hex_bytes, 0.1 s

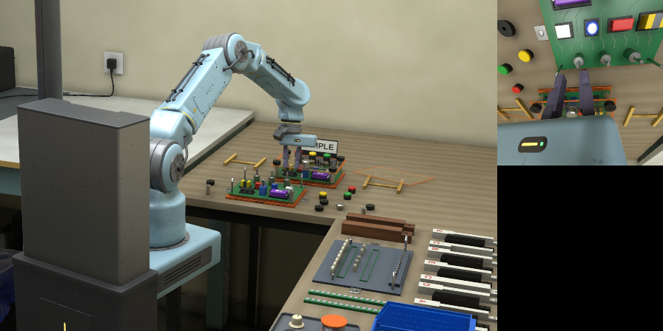R 137 691 2261, -4 98 -20, -98 0 18, 22. Base. Camera 775, 1 30 96, 100 -4 0

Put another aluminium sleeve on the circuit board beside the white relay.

7638248287E583D874B2F800800800
